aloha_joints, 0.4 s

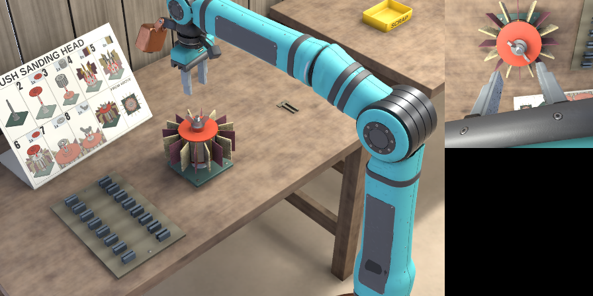R joints -11 -2 90 0 92 -5, 629 110 1070, 0 0 -100, -28 96 0, 46. Camera -522 830 2025, 62 -43 -65, -59 -81 -3
[-0.191, -0.026, 1.568, 0.000, 1.599, -0.094, 0.42]

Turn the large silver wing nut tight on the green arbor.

done
